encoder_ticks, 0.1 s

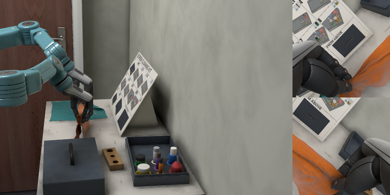R joints 108 31 -95 106 57 -80 82, 578 -105 111, -1 0 -100, 100 -6 -1, 0, tips 12 36 125, 17 50 125, 5 49 126. L joints 113 29 -102 102 61 -70 77, 591 89 111, 0 0 -100, -100 6 0, 0, tips 14 -36 125, 22 -49 125, 5 -52 126. Torso joints 204. Base. Camera 534 -1470 665, 19 93 -33, 98 -19 3
3271,2405,972,3251,2698,1135,2980,0,12,36,125,17,50,125,5,49,126,3333,2382,890,3211,2743,1253,2925,0,14,-36,125,22,-49,125,5,-52,126,204,0,0,2048

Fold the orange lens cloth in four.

3314,2422,995,3320,2744,1079,3005,0,18,58,117,20,35,120,5,44,123,3379,2411,912,3287,2782,1203,2945,0,17,-58,117,20,-36,119,5,-45,122,205,0,0,2048
